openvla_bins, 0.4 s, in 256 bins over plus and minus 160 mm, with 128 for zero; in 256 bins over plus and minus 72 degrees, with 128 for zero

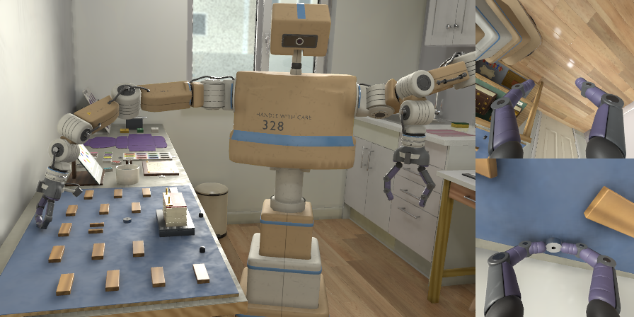R -579 200 1319, -32 95 2, 55 20 -81, 19, tips 0 -20 129, 0 16 129. L 461 109 1237, -3 97 22, 80 16 -58, 68, tips 0 43 146, 0 -42 147. Base. Camera 518, 3 -97 -22

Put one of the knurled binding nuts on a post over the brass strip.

128 122 127 128 128 128 8 128 128 128 128 128 128 128 128 128 128 128 128 138 128 128 128 128 128 128 128 128 128
